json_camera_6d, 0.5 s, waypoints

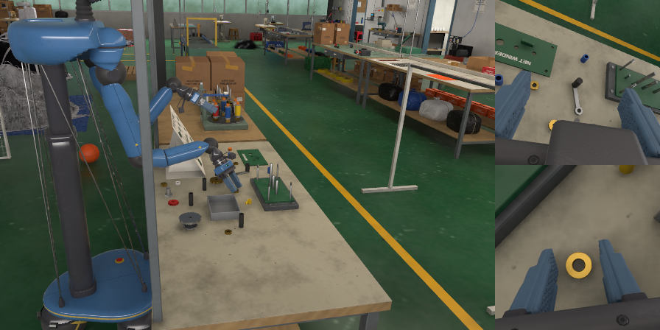R -53 102 1888, 52 85 5, -44 32 -84, 44. L -171 -273 2050, 82 51 25, 22 12 -97, 94. Base. Camera 1621, 3 -93 -37
{"right": {"position": [-0.053, 0.102, 1.888], "rotation": [0.729, -0.418, -0.543, -0.441, 0.320, -0.839], "gripper": 0.044}, "left": {"position": [-0.171, -0.273, 2.050], "rotation": [0.522, -0.853, 0.011, 0.223, 0.124, -0.967], "gripper": 0.094}, "base": [0.000, 0.000, 0.000]}

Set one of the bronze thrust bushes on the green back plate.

{"right": {"position": [-0.052, 0.106, 1.890], "rotation": [0.725, -0.416, -0.549, -0.448, 0.320, -0.835], "gripper": 0.004}, "left": {"position": [-0.172, -0.273, 2.050], "rotation": [0.522, -0.853, 0.011, 0.223, 0.123, -0.967], "gripper": 0.094}, "base": [0.000, 0.000, 0.000]}
